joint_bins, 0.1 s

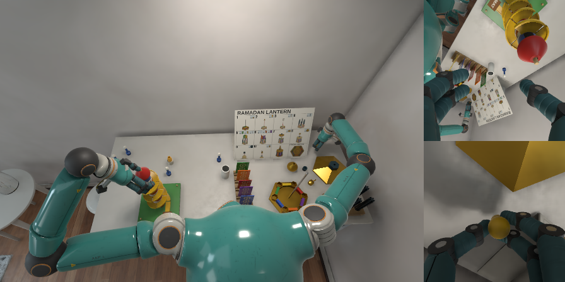R joints 81 74 -74 52 100 -75 -134, 563 -535 56, 2 1 -100, -63 77 -1, 3, tips 0 -10 144, 12 15 146, -12 4 145. L joints 136 128 -62 127 -37 103 82, 236 321 440, 24 -35 -91, 82 57 0, 64, tips 0 41 145, 12 -40 146, -12 -40 147. Torso joints 434. Base. Camera -100 99 1112, 57 -2 -82, -6 -100 -1

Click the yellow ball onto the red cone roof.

134 135 131 142 126 119 134 0 128 128 128 128 128 128 128 128 128 128 128 128 128 128 128 128 131 128 128 128 128 128 128 128 128 128 128 128 128 128
